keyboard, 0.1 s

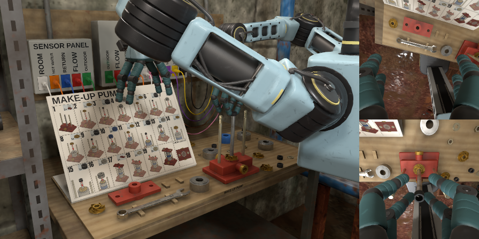R 151 243 950, 1 100 -1, 81 0 58, 29, tips 18 -23 131, 19 22 131, -19 15 134, -19 -15 134. L -84 157 765, 0 100 0, 65 0 76, 112, tips 19 66 131, 19 -66 131, -19 -66 131, -19 66 131. Base. Camera 464, 0 28 96, 100 0 0

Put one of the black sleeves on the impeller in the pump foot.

R> a1 f4 k1
